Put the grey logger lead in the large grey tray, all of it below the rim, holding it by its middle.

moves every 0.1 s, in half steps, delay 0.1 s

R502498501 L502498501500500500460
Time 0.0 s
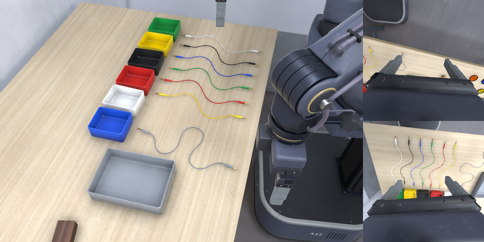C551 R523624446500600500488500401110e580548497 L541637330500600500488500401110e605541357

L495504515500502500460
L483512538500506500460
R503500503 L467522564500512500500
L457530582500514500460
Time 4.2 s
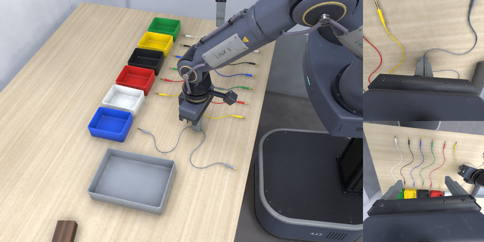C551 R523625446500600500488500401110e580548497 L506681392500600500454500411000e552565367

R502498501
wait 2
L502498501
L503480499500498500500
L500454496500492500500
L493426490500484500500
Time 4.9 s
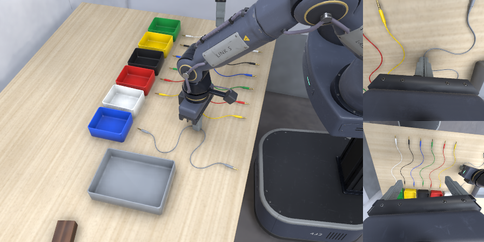C551 R523625446500600500488500401110e580548497 L506679392500600500455500411000e553564366

L489410484500476500500
L484400477500468500500e543466486
L484398473500464500500
L481396470500462500500
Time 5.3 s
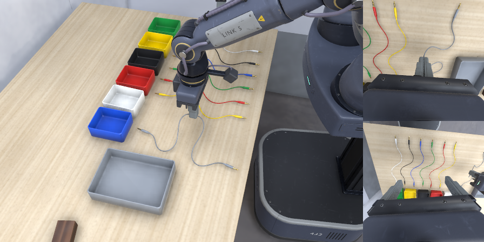C551 R523624446500600500488500401110e581548497 L504663389500600500470500405000e561557365

L480396471500460500500
L480398471500460500500
L480396471500460500500
L482400472498462499500
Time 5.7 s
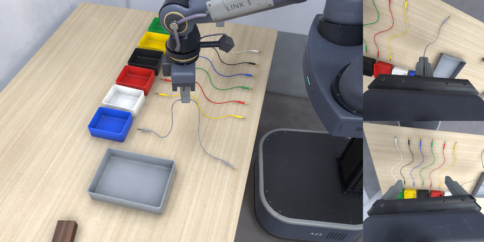C551 R523624446500600500488500401110e580548497 L498639382500600501501501400000e569551364

L480400471498462499500
L476408470499462502500
L470414465500460504500
L460426462499462508500
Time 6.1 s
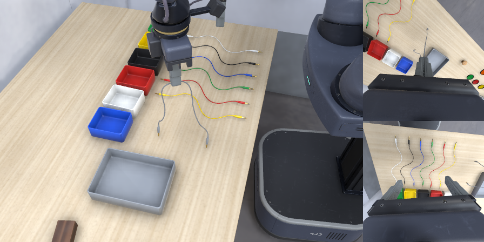C551 R523624446500600500488500401110e580548497 L493619375500600500529500404000e571550365

L451440458498462510500
L441456456498464514500
L436468452499466517500
L429478449497466521500
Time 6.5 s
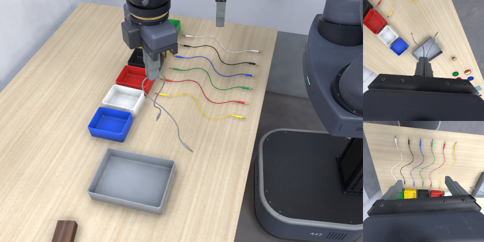C551 R523624446500600500488500401110e580548497 L482607366492600498553503415000e567552366

L424488449499466522500
L427494452501470522500
L435496458502476521500
L450496469499480517500
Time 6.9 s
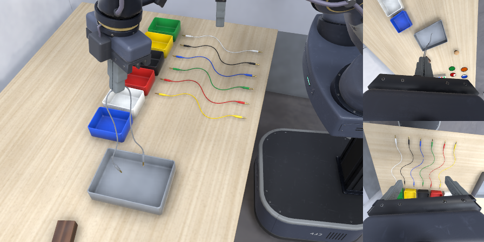C551 R523624446500600500488500401110e581548497 L467605356478597495570512430000e558559367

L468496479500486511500
L484496491
hold
L502498501499500502500
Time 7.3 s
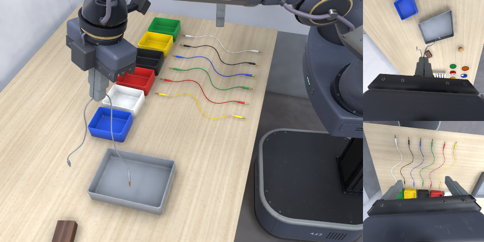C551 R523624446500600500488500401110e581548497 L460605352473596494575517436000e553564367

hold
hold
hold
hold
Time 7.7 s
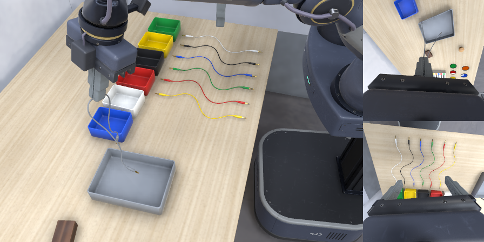C551 R523624446500600500488500401110e581548497 L460605352472596493575517436000e553564367

L503498503
L505498504
hold
hold
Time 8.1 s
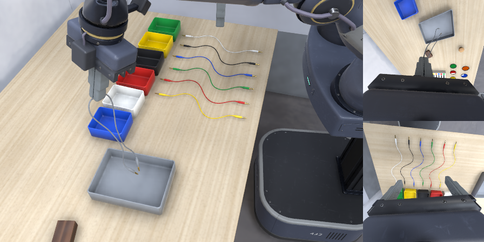C551 R523624446500600500488500401110e581548497 L461605352472596493575517436000e553563367

hold
hold
hold
hold
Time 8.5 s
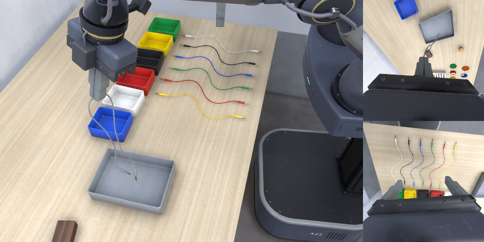C551 R523624446500600500488500401110e581548497 L461605352472596493575517436000e554563367

hold
hold
hold
hold
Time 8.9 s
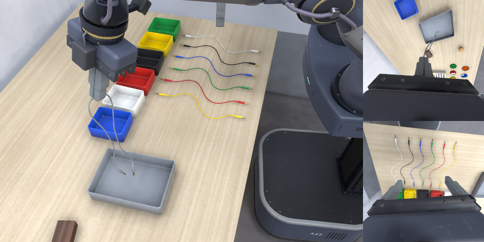C551 R523624446500600500488500401110e581548497 L461605352472596493575517436000e554563367

hold
hold
hold
hold
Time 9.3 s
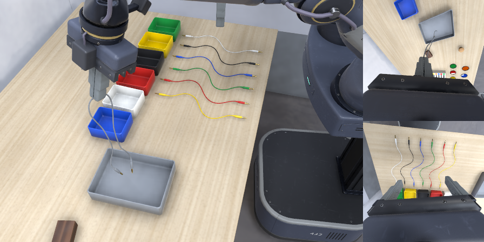C551 R523624446500600500488500401110e581548497 L461605352472596493575517436000e554563367

hold
hold
hold
hold
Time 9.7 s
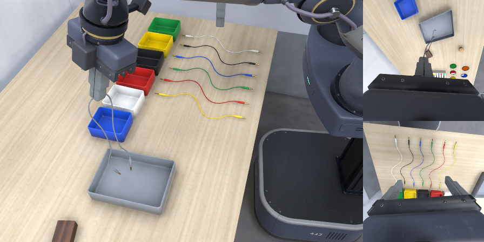C551 R523624446500600500488500401110e581548497 L461605352472596493575517436000e554563367

hold
hold
hold
hold
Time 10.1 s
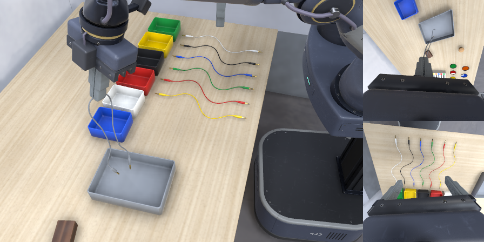C551 R523624446500600500488500401110e581548497 L461605352472596493575517436000e554563367

hold
hold
hold
hold
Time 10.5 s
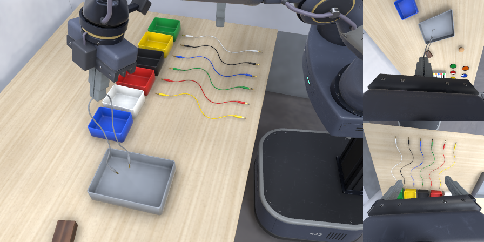C551 R523624446500600500488500401110e581548497 L461605352472596493575517436000e554563367

hold
hold
hold
hold
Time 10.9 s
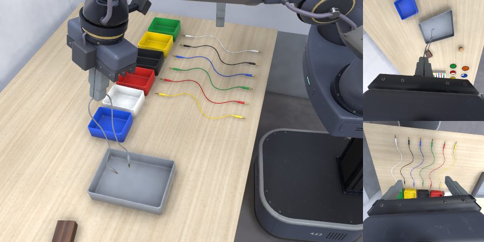C551 R523624446500600500488500401110e581548497 L461605352472596493575517436000e554563367

L502528501502500495500
L506558501503500488500
L522576495504502482500
L542576490504504480500
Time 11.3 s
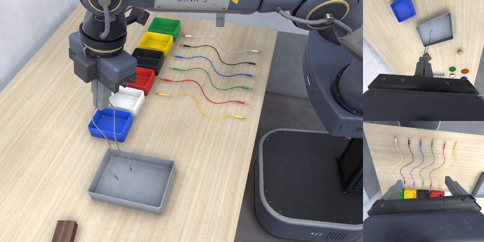C551 R523624446500600500488500401110e581548497 L461613352477597495575514436000e552565366

L564568485505506478500
L577556480503506477500
L578550473504502480500
L567556468503496484500e520494470
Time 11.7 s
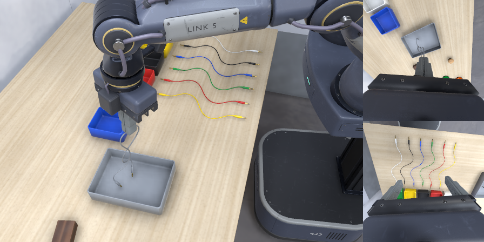C551 R523624446500600500488500401110e581548497 L474627348493600498574504433000e555564362

L541564461502484490500
L513572456502474495500
L477570463501470503500
L450564475498470510500
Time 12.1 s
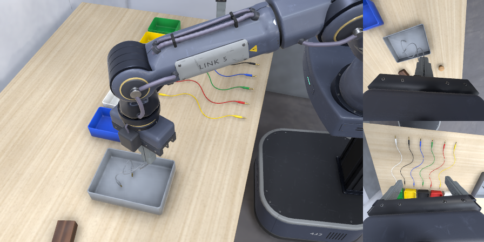C551 R523624446500600500488500401110e580548497 L480641339499600500582501443000e557565356

L432556491496474514500
L420546502495478517500
L416542511496480520500
L420542517498478519500
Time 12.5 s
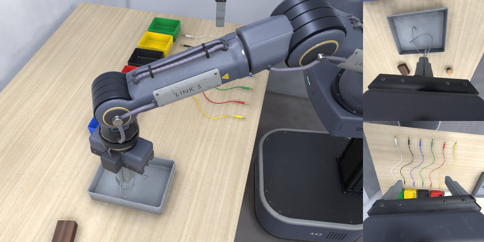C551 R523624446500600500488500401110e581548497 L465653337490599497591508459000e547576357

L433548533501472512500
L452552549504466506500
L476548555506464501500
L493538550507464499500
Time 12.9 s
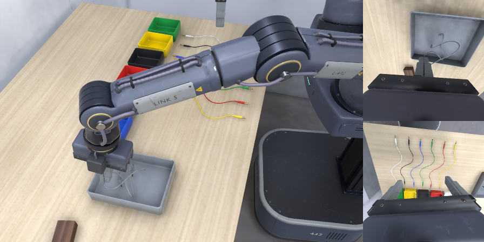C551 R523624446500600500488500401110e581548497 L453662343484599495596514477000e538590362

L502532540508462497500
L505528533508462497500
L506524525508462497500
L505522522506462496500
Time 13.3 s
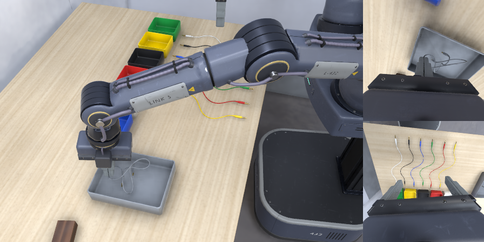C551 R523624446500600500488500401110e581548497 L453670352488599497599513507000e536594366

L506520520505460498500
L505518518505462498500
L507514514503468497500
L506512511503476497500
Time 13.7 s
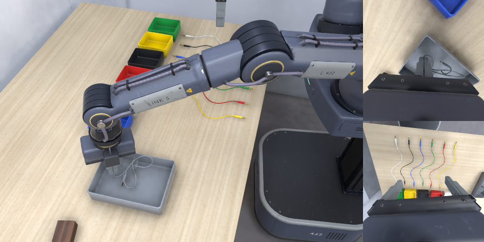C551 R523624446500600500488500401110e581548497 L453675356490600498593510535000e534596369

L504504506501486498500
L504502502500494500500
hold
hold
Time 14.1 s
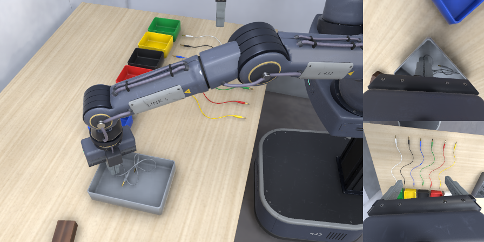C551 R523624446500600500488500401110e581548497 L453677357491600498590508543000e534598370

hold
hold
hold
hold
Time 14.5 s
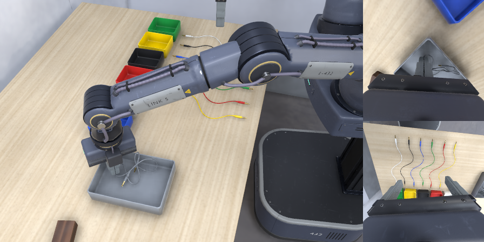C551 R523624446500600500488500401110e581548497 L453677356491600498590509543000e534598370

hold
hold
hold
hold
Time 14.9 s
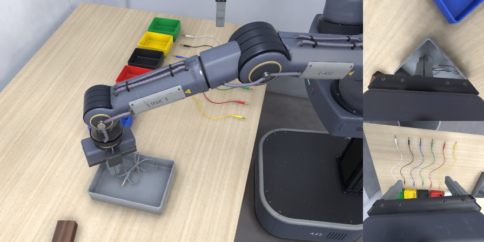C551 R523624446500600500488500401110e581548497 L453677356491600498590509543000e534598370

hold
hold
hold
hold
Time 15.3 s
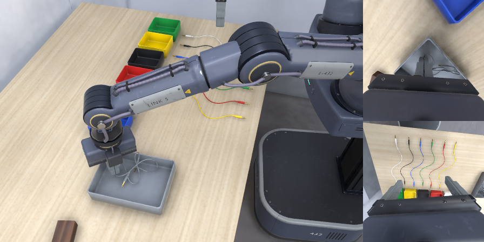C551 R523624446500600500488500401110e581548497 L453677356491600498590509543000e534598370

hold
hold
hold
hold
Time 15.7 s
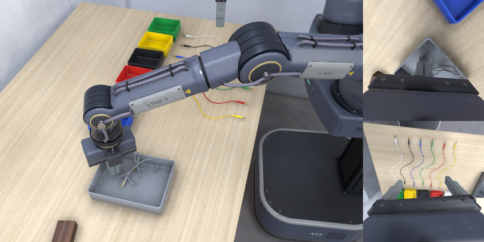C551 R523624446500600500488500401110e581548497 L453677356491600498590509543000e534598370

hold
hold
hold
hold
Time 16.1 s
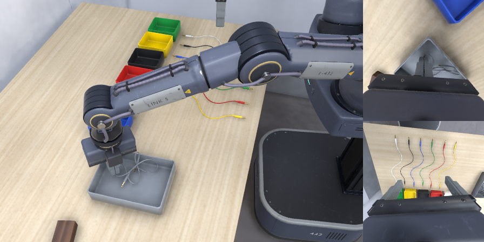C551 R523624446500600500488500401110e581548497 L453677356491600498590509543000e534598370

hold
hold
hold
L504496502500500500516
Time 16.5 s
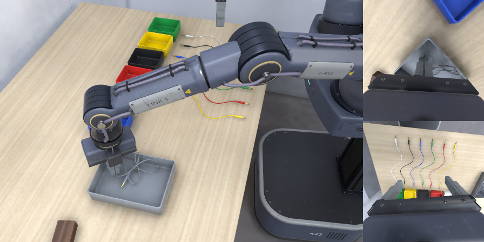C551 R523624446500600500488500401110e581548497 L453677356491600498590509543000e534598370

hold
hold
L502498501
hold
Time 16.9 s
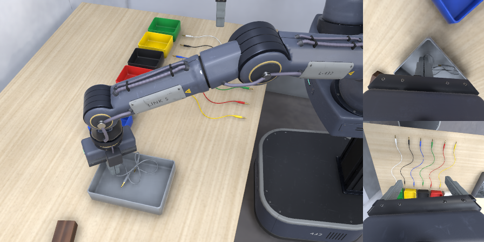C551 R523624446500600500488500401110e581548497 L454676356491600498590508543000e534597370

hold
hold
hold
L504486502
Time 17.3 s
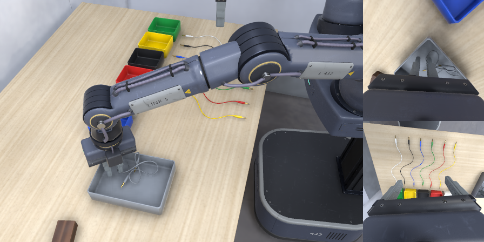C551 R523624446500600500488500401110e581548497 L453676356491600498590508543016e534598370

L504466502
L502448501
L503438497
L510440487499500502500
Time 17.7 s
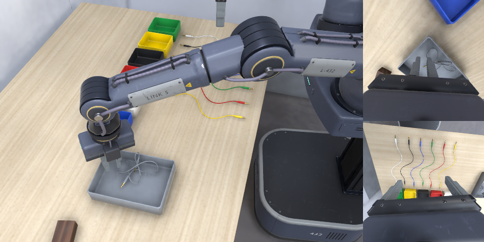C551 R523624446500600500488500401110e581548497 L453669356491600498590508543016e534595370

L518444469
L526452450498500504500
L531460440
L530468443497500503500
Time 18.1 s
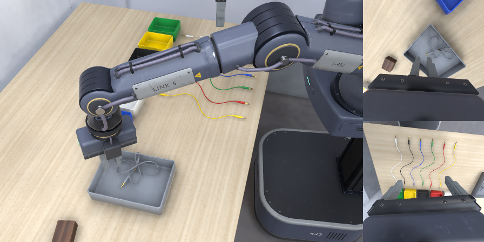C551 R523624446500600500488500401110e581548497 L457659349489599498590511543016e538586367

L523474453
L516482474
hold
hold
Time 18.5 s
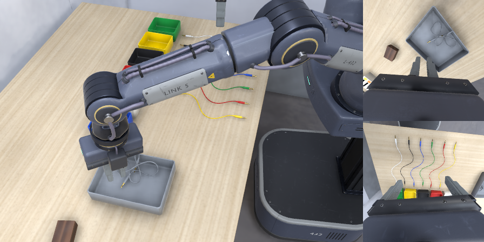C551 R523624446500600500488500401110e581548497 L461654340488599496590512543016e542581362

L502498501
hold
hold
hold
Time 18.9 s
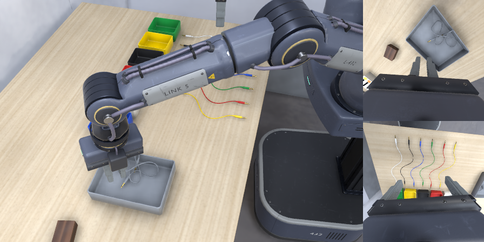C551 R523624446500600500488500401110e581548497 L461654340489599496590512543016e542581362

hold
hold
hold
hold
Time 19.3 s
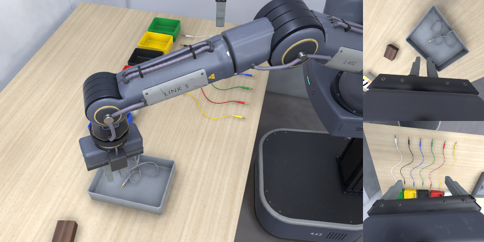C551 R523624446500600500488500401110e581548497 L461654340489599496590512543016e542581362

L502504516500512500520
L498510530498524499500
L497514542497532497500
L495516546497536497500
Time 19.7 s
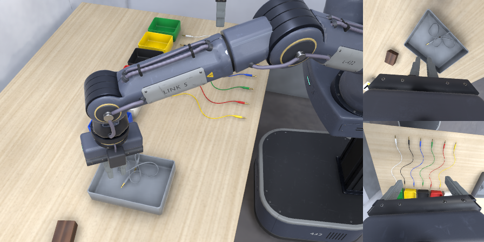C551 R523624446500600500488500401110e581548497 L460656344489599497594512533023e542581363

L494518548497536497500
L495518546497536497500
L495516546497538497500
L495516546499538497500
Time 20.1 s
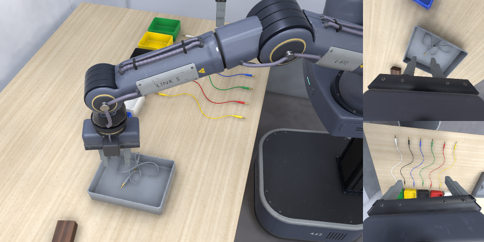C551 R523624446500600500488500401110e581548497 L459660353491600498599509507036e540583366

L495518546499536497500
L496520544499536497500
L501532533500528496500
L506542520501518494500
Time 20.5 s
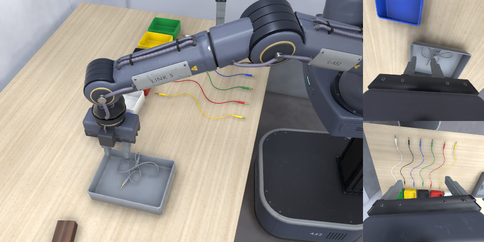C551 R523624446500600500488500401110e581548497 L457665362493600499598507480036e538586370

L516540509501508494500
L522528501501502494500
L528516495
L530510491502500496500
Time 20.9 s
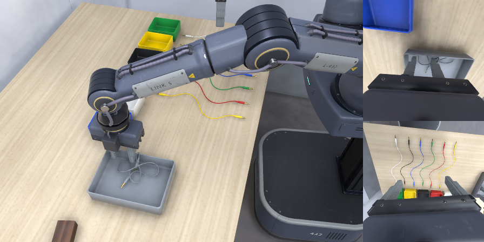C551 R523624446500600500488500401110e581548497 L460672363498600500597502475036e536589370

L527506493
L525512494501500498500
L522514495e506496487
L519512496e504498486
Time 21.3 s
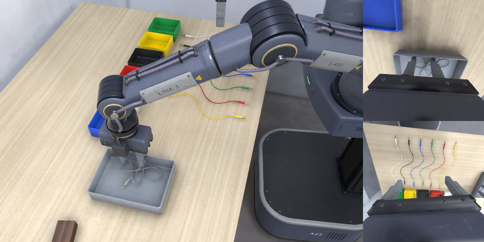C551 R523624446500600500488500401110e581548497 L465675362499600500597501475036e538586368

L512506497
hold
hold
hold
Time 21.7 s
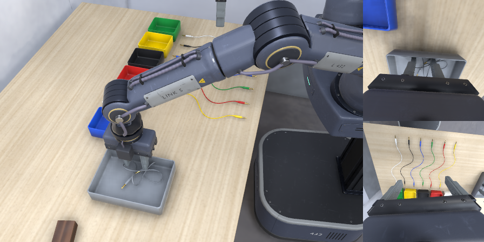C551 R523624446500600500488500401110e581548497 L467677361499600500597501475036e539585366

hold
hold
hold
hold
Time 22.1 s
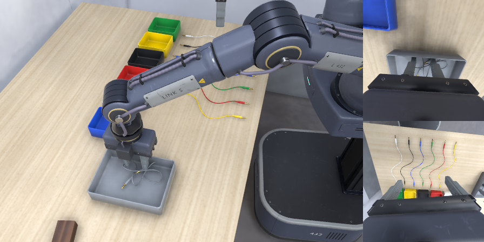C551 R523624446500600500488500401110e581548497 L467677361499600500597501475036e539585366

hold
L500474500
L500450500
L499434497
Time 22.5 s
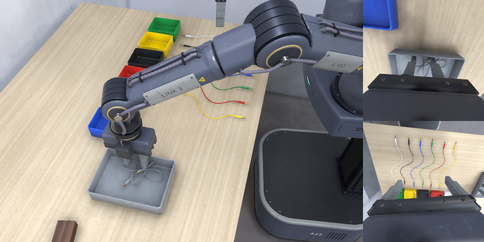C551 R523624446500600500488500401110e581548497 L467673361499600500597501475036e539585366

L499436488499500502500
L491440465498500505500
L487454442497500507500
L481460424495498511500
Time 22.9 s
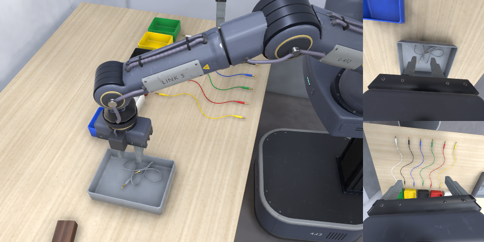C551 R523624446500600500488500401110e581548497 L465661356497600499597503475036e542580366

L481468424495500511500
L484472438496500509500
L488480453497500507500
L494488475
